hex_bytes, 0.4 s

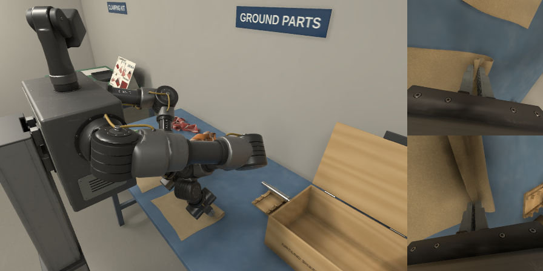R 20 777 725, 40 86 31, 69 -50 53, 4. L -102 776 884, 40 87 30, 69 -50 53, 10. Base. Camera 803, -1 49 87, 100 1 0

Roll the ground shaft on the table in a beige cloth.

7FE7C7802800800800C268047C6804800800800C27800800800
